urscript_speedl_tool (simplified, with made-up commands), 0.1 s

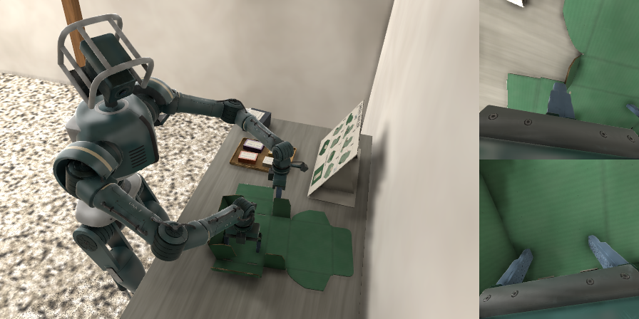R 35 1121 926, 2 100 10, 98 0 -18, 100. L 174 1051 1126, 1 100 0, -18 0 -98, 0. Base. Camera 1136, 1 62 79, 100 -2 0

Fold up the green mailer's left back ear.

right: speedl(in_tool([0.000, 0.000, 0.000, 0.00, 0.00, 0.00]), a=5)
right: rq_move(23)
left: speedl(in_tool([0.003, 0.143, -0.003, 0.00, 0.00, 0.00]), a=5)
left: rq_move(255)
set_base([0.000, 0.000, 0.00])
